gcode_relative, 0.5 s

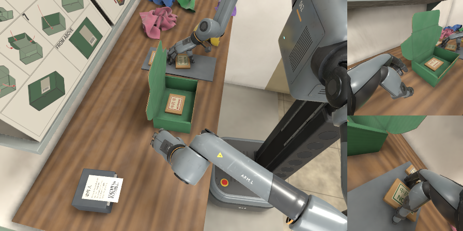R 469 -291 21, 4 -10 -99, 99 16 2, 96, tips 17 -12 122, 29 105 124, 6 105 124, -18 105 121. L 453 227 139, -19 -47 -86, -91 41 -3, 47, tips 17 -15 124, 26 -79 125, 6 -78 124, -15 -79 121. Base. Camera 424 581 808, 5 -56 -83, -99 -11 2

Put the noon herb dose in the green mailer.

T1 G91 G1 X0.5 Y-0.2 Z1.6 A0.0 B0.0 C0.0 S72.9
T1 M100 (thumb) -0.5 13.5 0.9
T1 M100 (index) -1.4 -15.8 1.1
T1 M100 (middle) 0.0 -13.1 -0.2
T1 M100 (ring) 1.1 -17.6 0.0
T2 G91 G1 X0.0 Y0.0 Z0.0 A0.0 B0.0 C0.0 S47.1
